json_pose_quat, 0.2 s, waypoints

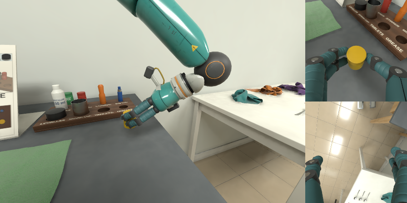R 394 -196 1211, 0 0 -100, 0 100 0, 126, tips 0 -75 146, 12 74 147, -12 74 147. L 344 331 921, -45 69 -56, 83 55 1, 30, tips 0 25 146, 12 -22 147, -12 -23 147. Base. Head 46 21. Camera 173 67 1079, 65 67 -35, 72 -70 0
{"right": {"position": [0.394, -0.196, 1.211], "rotation": [0.001, 0.000, 1.000, 0.001], "gripper": 0.126, "thumb": [0.000, -0.075, 0.146], "index": [0.012, 0.074, 0.147], "middle": [-0.012, 0.074, 0.147]}, "left": {"position": [0.344, 0.331, 0.921], "rotation": [0.408, -0.416, -0.780, -0.227], "gripper": 0.030, "thumb": [0.000, 0.025, 0.146], "index": [0.012, -0.022, 0.147], "middle": [-0.012, -0.023, 0.147]}, "base": [0.000, 0.000, 0.000], "head": [0.799, 0.360]}

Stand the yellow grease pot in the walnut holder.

{"right": {"position": [0.394, -0.195, 1.211]}, "left": {"position": [0.357, 0.357, 0.932], "rotation": [0.402, -0.449, -0.759, -0.246], "gripper": 0.016, "thumb": [0.000, 0.018, 0.144], "index": [0.012, -0.015, 0.145], "middle": [-0.012, -0.017, 0.146]}}
